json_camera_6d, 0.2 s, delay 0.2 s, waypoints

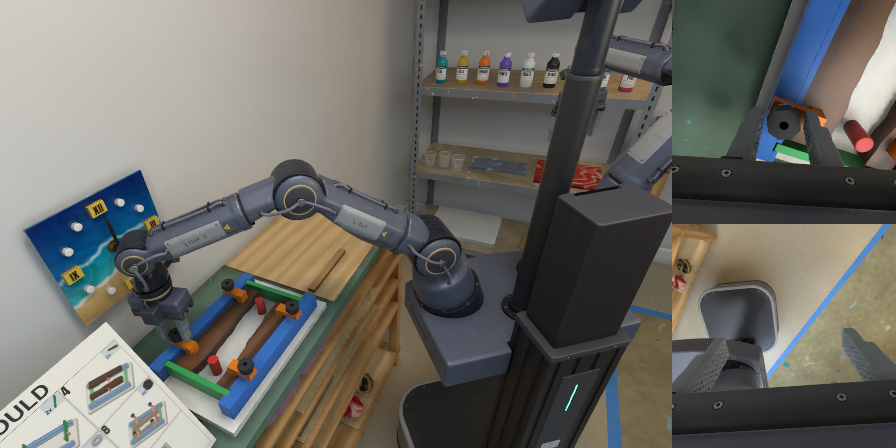R 660 -250 1096, 7 83 56, 98 -17 12, 110. L -345 236 844, 8 82 57, 98 4 -20, 39. Base. Camera 1591, -7 -83 -56
{"right": {"position": [0.660, -0.250, 1.096], "rotation": [-0.197, -0.537, 0.820, 0.978, -0.171, 0.123], "gripper": 0.110}, "left": {"position": [-0.345, 0.236, 0.844], "rotation": [0.186, -0.570, 0.800, 0.980, 0.043, -0.196], "gripper": 0.039}, "base": [0.000, 0.000, 0.000]}

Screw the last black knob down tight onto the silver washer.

{"right": {"position": [0.660, -0.250, 1.097], "rotation": [-0.197, -0.537, 0.820, 0.978, -0.170, 0.124], "gripper": 0.110}, "left": {"position": [-0.346, 0.236, 0.843], "rotation": [-0.633, -0.396, 0.665, 0.770, -0.409, 0.490], "gripper": 0.039}, "base": [0.000, 0.000, -0.001]}
